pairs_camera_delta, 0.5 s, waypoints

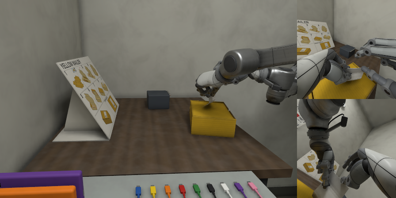R 283 -86 804, -83 40 38, -49 -85 -18, 26, tips 15 29 134, 26 72 136, 7 71 135, -11 44 71. L 249 -22 800, 32 58 75, 84 19 -50, 0, tips 17 -43 134, 26 -54 136, 7 -56 134, -11 -46 60. Base. Camera 315, 1 -97 -26

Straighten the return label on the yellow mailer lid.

R: position x=-6 y=+0 z=-2 rotation rx=-8.0 ry=+11.2 rz=-8.0 grip=+1 thumb thumb_x=+0 thumb_y=+0 thumb_z=+0 index index_x=+0 index_y=+0 index_z=+0 middle middle_x=+0 middle_y=+1 middle_z=+0 ring ring_x=+0 ring_y=+0 ring_z=+1 | L: position x=+1 y=+1 z=+0 rotation rx=+0.0 ry=+0.0 rz=-0.1 thumb thumb_x=+2 thumb_y=-15 thumb_z=-6 index index_x=-4 index_y=+9 index_z=-4 middle middle_x=-1 middle_y=+6 middle_z=-2 ring ring_x=+0 ring_y=+0 ring_z=+0 | base forward=+0 left=+0 turn_left=+0.0
